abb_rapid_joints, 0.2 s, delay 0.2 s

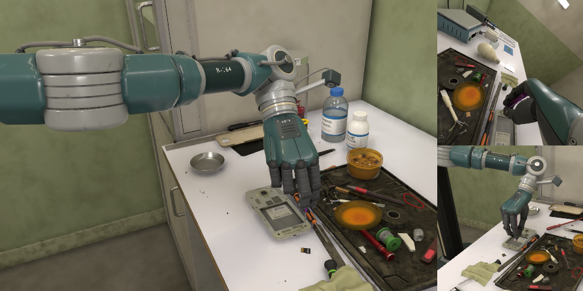R joints 89 27 -104 50 60 -104 128, 667 -334 64, 3 -16 -99, -25 -96 15, 1, tips 15 39 125, 24 55 126, 6 55 126, -10 41 61, -21 40 55. Torso joints 578. Camera 398 -757 447, 26 83 -49, 94 -33 -8
MoveAbsJ [88.7,26.7,-104.2,50.4,60.2,-103.6,128.5], vmax, fine, tool0;
g_MoveTo 1.1;
Set_thumb [15.2,38.9,124.6];
Set_index [24.2,55.1,126.0];
Set_middle [6.4,54.8,125.7];
Set_ring [-9.6,40.9,61.4];
Set_little [-21.0,40.3,55.4];
Set_torso [577.8];

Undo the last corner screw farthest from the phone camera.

MoveAbsJ [88.1,26.4,-104.0,49.3,60.3,-103.0,127.8], vmax, fine, tool0;
g_MoveTo 0.0;
Set_thumb [15.3,43.6,123.1];
Set_index [23.8,53.6,125.5];
Set_middle [6.3,52.1,124.4];
Set_ring [-9.7,41.2,61.3];
Set_little [-20.6,40.3,55.4];
